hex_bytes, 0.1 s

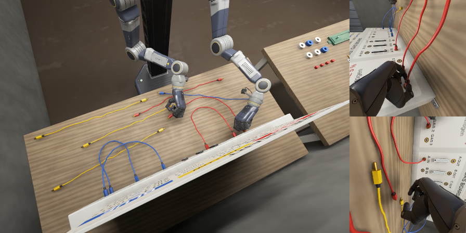R 51 819 273, -57 64 -51, 67 0 -74, 11, tips 17 28 106, 18 66 107, 6 44 74, -10 40 66, -21 39 60. L 430 798 188, 30 64 -71, 92 0 39, 3, tips 18 -35 107, 19 -59 108, 7 -46 62, -10 -43 56, -22 -41 51. Base. Camera 868, 8 95 30, 100 -9 0

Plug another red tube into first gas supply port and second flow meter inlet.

800800800800800800E28800800800800800800800800800800800800800800800800800800800800800FFF800800800800800800800800800800800800800800800800800800
